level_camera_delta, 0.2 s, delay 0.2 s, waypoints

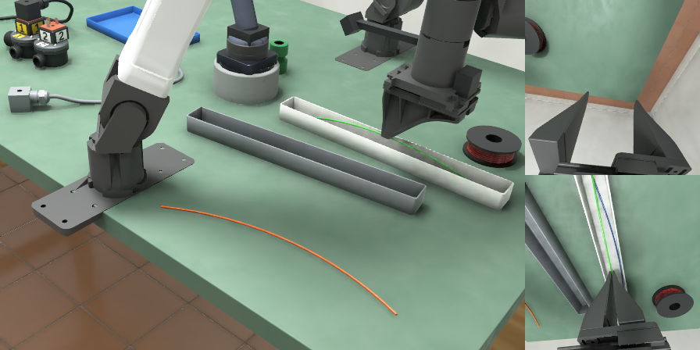R 185 404 734, -2 100 1, 62 1 79, 2. L 495 305 881, 8 100 -1, 63 -4 78, 75. Camera 1264, 3 55 83, 100 -5 0

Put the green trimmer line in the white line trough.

R497520499500499499501 L500500500
